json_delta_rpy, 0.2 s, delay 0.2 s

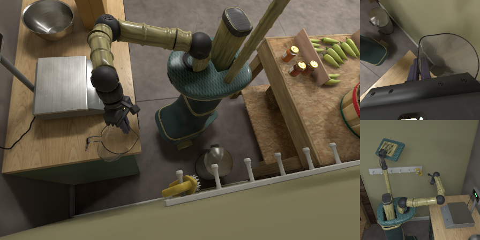R 477 263 285, -6 44 -90, 64 71 30, 6. Camera 478 523 1004, -27 -29 -92, -92 37 15

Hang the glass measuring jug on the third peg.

{"arm": {"position": {"x": -43.3, "y": 15.2, "z": 9.6}, "rotation": {"roll": -1.1, "pitch": -4.3, "yaw": 2.3}, "grip": 0.00}}
